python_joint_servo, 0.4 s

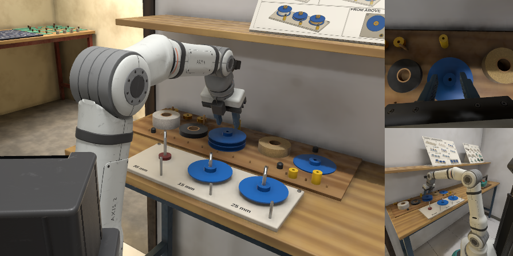R joints 34 8 93 1 50 -2, 535 -318 70, 42 -27 -87, -54 -84 0, 43. Torso joints 121. Base. Camera -397 -123 438, 92 -9 -38, -9 -100 3
arm.servo_j([0.596, 0.133, 1.622, 0.020, 0.869, -0.040])
arm.gripper.move(0.043)
torso.move(0.121)
base.move(0.000, 0.000, 0.000)

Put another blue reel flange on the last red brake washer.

arm.servo_j([0.596, 0.135, 1.647, 0.021, 0.841, -0.042])
